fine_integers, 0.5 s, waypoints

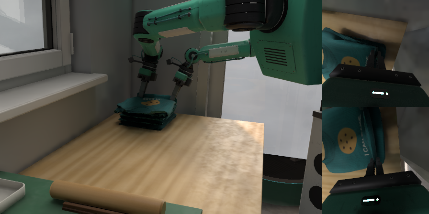R 653 131 853, 8 38 -92, 71 -67 -21, 5. L 754 243 854, -4 28 -96, 71 -67 -22, 7. Base. Camera -681 875 1219, 86 -44 -26, -45 -89 4
65266,13055,85298,-25833,-10669,-3197,533,75430,24268,85406,-26390,-11136,-1076,726,0,0,0

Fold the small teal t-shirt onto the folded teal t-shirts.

64567,13812,86871,-25859,-10694,-3305,0,74790,24967,87009,-26489,-11198,-1146,598,7,2,-3
